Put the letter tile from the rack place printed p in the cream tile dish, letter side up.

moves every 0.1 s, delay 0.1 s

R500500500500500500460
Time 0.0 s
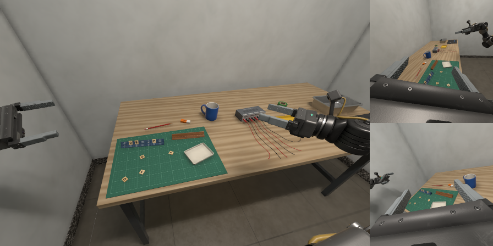C538 R562569355422507562562518576110e632613278 L400566342585507552547535419110e347583244

R494502505499501499460
R484506513497503498460
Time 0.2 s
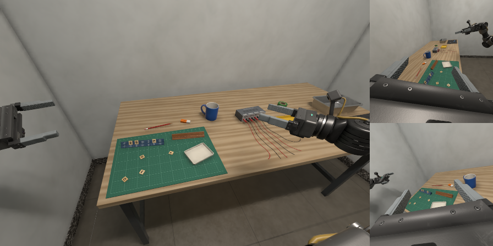C538 R562569356422508563563518576102e632612278 L400566342585507552547535419110e347583244

R471511522495505496460
R462515529494506495460
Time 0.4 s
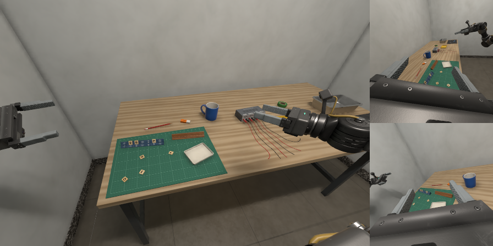C538 R556571360425512565566519573073e632610283 L400566342585507552547535419110e347583244

R456517531494507494460
R455518531493508494471e487478552
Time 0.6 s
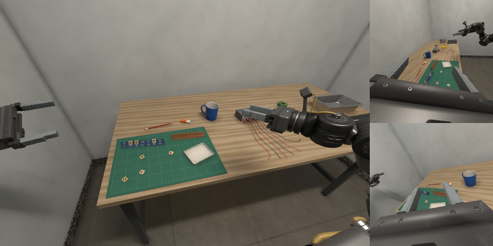C538 R547575366428518567570520569045e631605292 L400566342585507552547535419110e347583244

R455519529493508494500e475482557
R454519528492508493500e465487561
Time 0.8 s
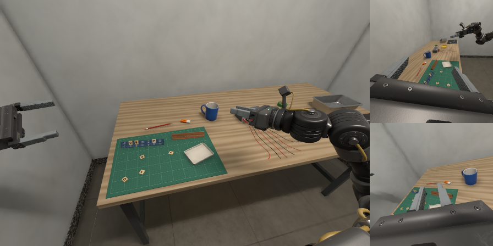C538 R538578372433524570574520564030e627601304 L400566342585507552547535419110e347583244

R453520526492508493500e454487561
R452519524493508493500e455480556
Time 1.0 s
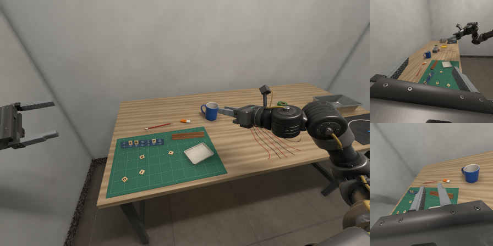C538 R529583378438531572579520559030e618599316 L400566342585507552547535419110e347583244

R451520521493508493500e456472552
R451521519492508493500e453466549
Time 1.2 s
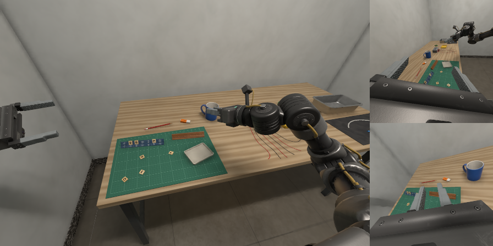C538 R519587382444537574583519553030e609594326 L400566342585507552547535419110e347583244

R450523516492509493500e447462547
R450523514492509493500e443461542
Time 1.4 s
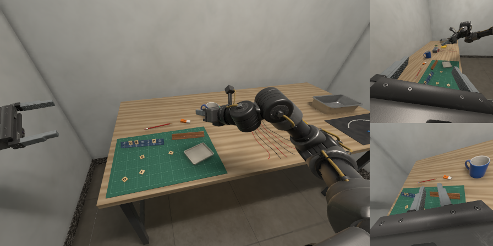C538 R509591386450544575586518547030e599587335 L400566342585507552547535419110e347583244

R449524511492508493500e436459535
R449525507492508493500e433459529
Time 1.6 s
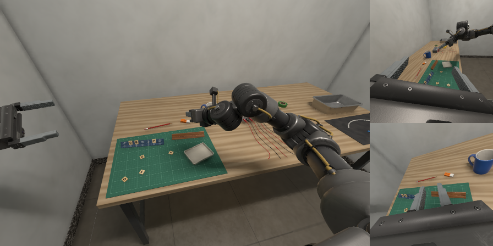C538 R498596388457550575590516541030e586579343 L400566342585507552547535419110e347583244

R451527504492509492500e430460524
R451528502492509492500e427461517
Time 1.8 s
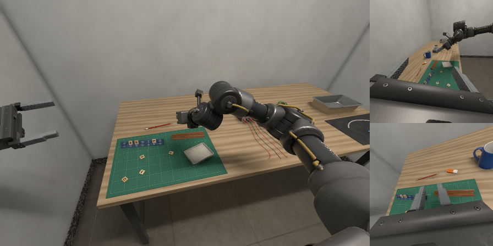C538 R488602389464557574593513535030e573572348 L400566342585507552547535419110e347583244

R452530499492509493500e426465508
R454532497492508493500e428470500
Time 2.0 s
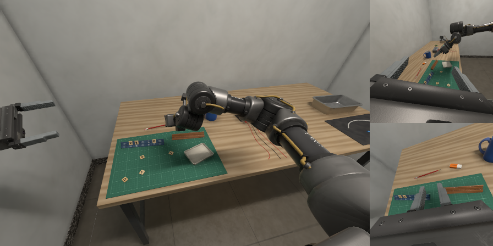C538 R478608390472562573595510528030e558565350 L400567342585507552547535419110e348583244

R456536495491508493500e428475495
R459539494491509492500e426482488
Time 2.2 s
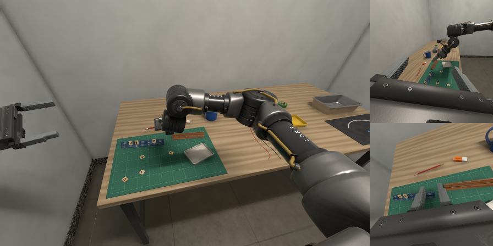C538 R469615389479568571597507523030e543559349 L400566342585507552547535419110e347583244

R466540494492508493500e435491485
R473538495493507494500e446501483
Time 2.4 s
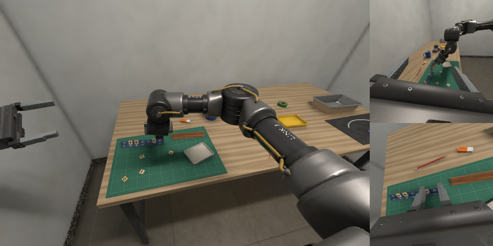C538 R461626388489573567599502515030e530557346 L400567342585507552547535419110e348582244

R484534496495505496500
R491524497
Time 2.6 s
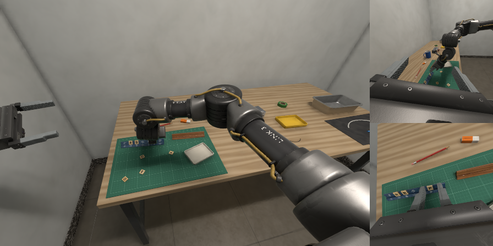C538 R458630387492575565599500512030e522559343 L400566342585507552547535419110e348582244

R497516498
R499507499
